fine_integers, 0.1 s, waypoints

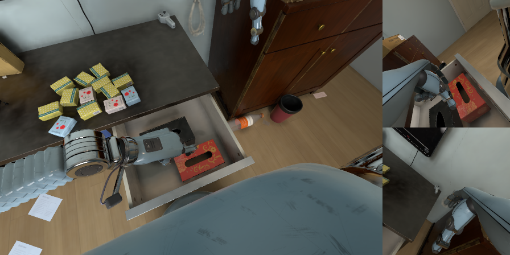R 522 -292 856, 0 0 -100, 100 0 0, 108, tips 16 23 126, 25 155 127, 7 155 127, -11 156 122, -28 156 103. L 326 -27 622, -1 5 -100, 1 100 5, 29, tips 17 -52 128, 16 -126 127, 7 -69 82, -9 -63 72, -21 -60 63. Camera 200 -24 1088, 39 -16 -91, -39 -92 0
52223,-29165,85572,-22209,-22206,15,10800,1608,2281,12634,2492,15524,12731,655,15511,12730,-1141,15582,12246,-2803,15588,10298,32567,-2719,62204,-114,-31330,-799,2909,1680,-5188,12784,1617,-12644,12729,673,-6850,8155,-930,-6304,7154,-2056,-6023,6304

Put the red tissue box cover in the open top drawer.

52261,-29184,85553,-22215,-22218,13,10800,1608,2282,12634,2492,15526,12730,655,15507,12731,-1141,15580,12247,-2804,15589,10297,32543,-2706,62503,-109,-31286,-730,2961,1632,-5128,12769,1619,-12689,12741,689,-6876,8183,-950,-6309,7084,-1980,-6038,6306
